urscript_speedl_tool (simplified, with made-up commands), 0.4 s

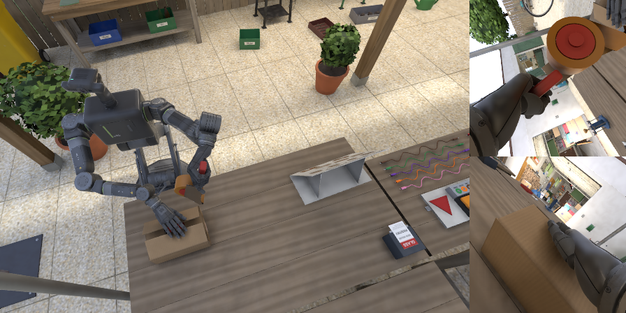R -348 1190 368, 29 91 -29, 63 -41 -66, 30, tips 55 104 74, 27 144 96, 4 153 102, -17 143 101, -40 124 84. L -129 756 360, 44 44 -78, 88 -5 47, 0, tips 22 -67 104, 22 -70 127, 5 -29 84, -9 -26 75, -19 -28 81. Base. Camera 1281, -4 84 54, 100 5 0

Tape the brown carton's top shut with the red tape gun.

right: speedl(in_tool([-0.002, -0.039, 0.090, 0.00, 0.00, 0.00]), a=5)
right: rq_move(179)
right: set_thumb([-0.001, -0.001, 0.002])
right: set_index([0.000, 0.000, 0.000])
right: set_middle([0.000, 0.000, 0.000])
right: set_ring([0.001, 0.001, -0.002])
right: set_little([0.000, 0.000, 0.000])
left: speedl(in_tool([0.000, 0.000, 0.000, 0.00, 0.00, 0.00]), a=5)
left: rq_move(255)
left: set_thumb([0.000, 0.000, 0.000])
left: set_index([0.000, 0.000, 0.000])
left: set_middle([0.000, 0.000, 0.000])
left: set_ring([0.000, 0.000, 0.000])
left: set_little([0.000, 0.000, 0.000])
set_base([0.000, 0.000, 0.000])
